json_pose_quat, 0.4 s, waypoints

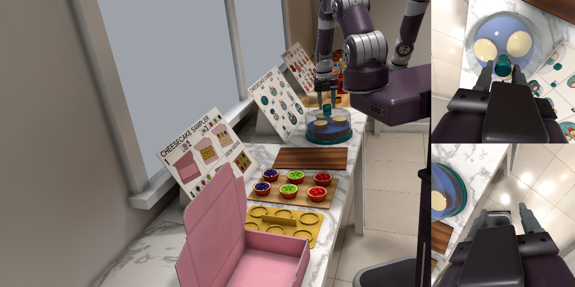R 425 -139 156, 33 5 -94, 13 -99 0, 69. L 480 116 145, -1 -1 -100, 40 92 -1, 44. Base. Camera -912 774 686, 91 -9 -39, -17 -97 -17
{"right": {"position": [0.425, -0.139, 0.156], "rotation": [0.012, -0.983, -0.064, -0.170], "gripper": 0.069}, "left": {"position": [0.480, 0.116, 0.145], "rotation": [0.004, -0.204, -0.979, 0.004], "gripper": 0.044}, "base": [0.000, 0.000, 0.000]}

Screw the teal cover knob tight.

{"left": {"rotation": [0.005, -0.219, -0.976, 0.004], "gripper": 0.020}}
